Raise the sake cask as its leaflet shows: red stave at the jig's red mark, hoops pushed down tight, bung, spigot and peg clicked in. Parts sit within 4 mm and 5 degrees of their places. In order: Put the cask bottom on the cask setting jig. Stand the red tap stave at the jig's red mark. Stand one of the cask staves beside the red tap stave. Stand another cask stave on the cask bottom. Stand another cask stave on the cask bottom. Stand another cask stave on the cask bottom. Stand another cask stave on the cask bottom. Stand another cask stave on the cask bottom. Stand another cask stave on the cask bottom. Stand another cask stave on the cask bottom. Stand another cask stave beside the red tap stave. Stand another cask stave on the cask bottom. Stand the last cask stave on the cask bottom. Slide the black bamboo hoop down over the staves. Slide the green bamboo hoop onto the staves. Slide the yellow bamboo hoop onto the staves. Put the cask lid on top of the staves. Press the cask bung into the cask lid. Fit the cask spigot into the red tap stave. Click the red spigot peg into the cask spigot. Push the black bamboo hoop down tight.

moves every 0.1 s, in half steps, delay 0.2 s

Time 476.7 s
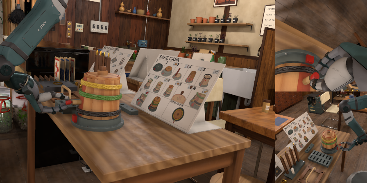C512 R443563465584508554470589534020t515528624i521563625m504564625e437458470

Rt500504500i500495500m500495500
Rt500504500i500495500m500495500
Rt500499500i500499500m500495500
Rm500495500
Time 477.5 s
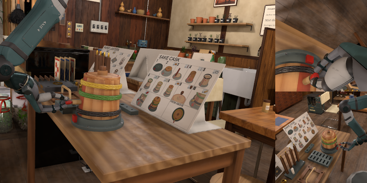C512 R443563465584508554470589534010t515530624i521557626m504553626e437458470

hold
Rt501506499
hold
R503500503
R507498504
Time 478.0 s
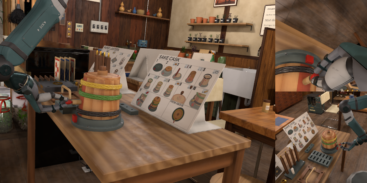C512 R443563464584508554470589534006t515533624i521555625m504554625e437458470

R511498509497500500500
R514498512
R515498513499502501500
R515498513
hold
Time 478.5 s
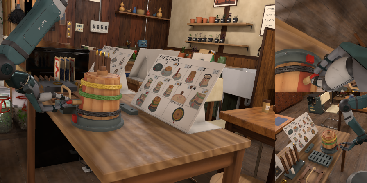C512 R444562465584509554470589533006t515533624i521555625m504553625e438457470

hold
R508500509500500500500t501504499i500496499
Rt500501500i500499500m500499500
Rt500499500i500501500m500501500
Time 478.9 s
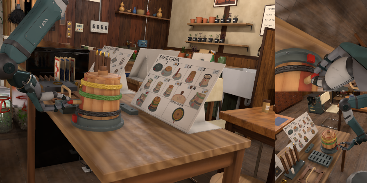C512 R445562465584510553469589533006t515533624i521555625m504554625e438455469

Rt500497500i500503500m500504500
Rt500495500i500505500m500506500
Rt500491499i500511499m500514500
Rt501493500i499511499m500512500
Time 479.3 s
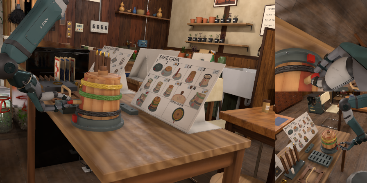C512 R445562466584510553469589532010t515531625i521558626m504555625e438455470

R499498499t501499500i500506499m500507500
Ri500501500
Rt500503500m500499500
hold
